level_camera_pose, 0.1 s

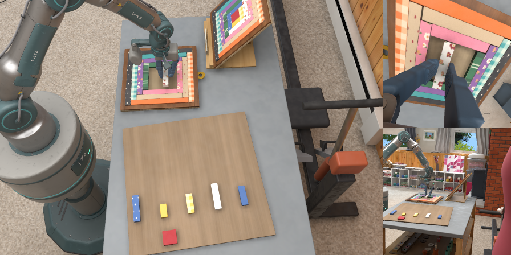R -151 1114 857, -6 100 0, -100 -6 -4, 20. Base. Camera 1163, -3 88 48, 100 4 0
R462778464494600500400494496020 B500500500

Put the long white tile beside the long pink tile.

R463779464496600501400496496014
